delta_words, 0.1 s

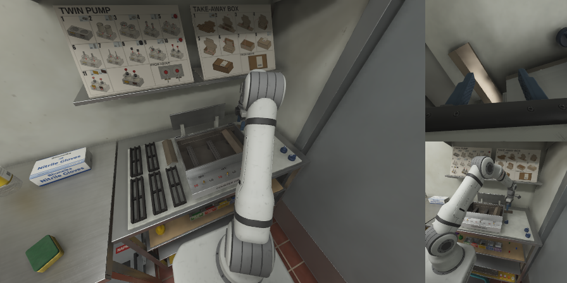R 168 535 724, -3 100 7, 10 7 -99, 70. Base. Camera 1542, 0 68 73, 100 0 0

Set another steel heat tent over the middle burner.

R left 20 down 27 away 28 ccw 12 tipright 1 B500500500
